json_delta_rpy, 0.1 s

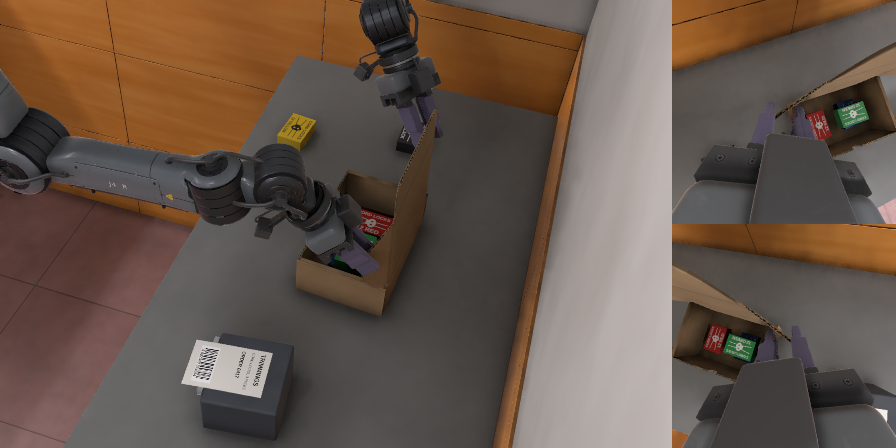R 646 -143 174, 57 23 -79, 38 -93 1, 23. L 668 159 172, 52 -31 -79, -51 -86 -1, 27. Camera 788 -932 1092, -16 66 -73, 95 30 6

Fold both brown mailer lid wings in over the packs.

{"right": {"position": {"x": -4.1, "y": 4.6, "z": 0.4}, "rotation": {"roll": -0.2, "pitch": 0.1, "yaw": -3.2}, "grip": 0.19}, "left": {"position": {"x": -4.7, "y": -4.1, "z": -0.1}, "rotation": {"roll": 0.1, "pitch": 0.0, "yaw": 3.2}, "grip": 0.21}}
